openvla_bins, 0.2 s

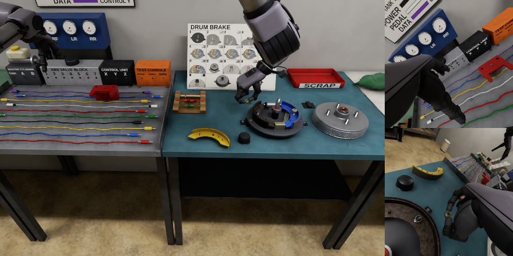R 212 -101 1024, 0 78 62, -98 12 -15, 5, tips 15 32 108, 22 58 110, 5 45 62, -12 43 56, -28 40 51. L -540 -253 986, 1 78 63, -1 63 -78, 96, tips 15 12 123, 26 -105 124, 5 -106 125, -16 -106 122, -40 -102 103. Base. Camera 635, -1 -78 -63

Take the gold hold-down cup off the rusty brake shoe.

111 132 157 128 169 161 0 128 128 128 128 128 128 128 128 128 128 128 128 128 128 128 128 128 128 128 128 128 255 128 128 128 128 128 128 128 128 128 128 128 128 128 128 128 128 128 128
